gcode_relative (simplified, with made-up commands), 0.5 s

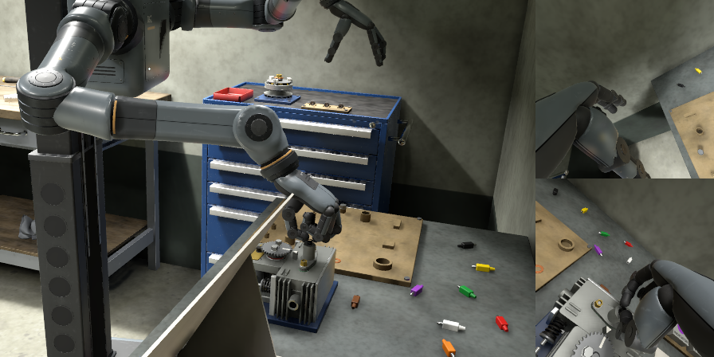R 532 -508 106, -3 2 -100, 99 -16 -3, 0, tips 16 35 107, 25 55 109, 6 44 64, -13 42 57. L 606 -12 363, 0 0 -100, -100 0 0, 96, tips 17 13 122, 29 -106 123, 6 -107 125, -18 -107 121. Base. Camera 523 -1417 522, -7 95 -32, 99 9 4

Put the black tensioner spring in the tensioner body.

T1 G91 G1 X0.0 Y0.0 Z-2.8
T1 M100 (thumb) -0.4 -2.3 1.0
T1 M100 (index) 0.0 1.7 1.6
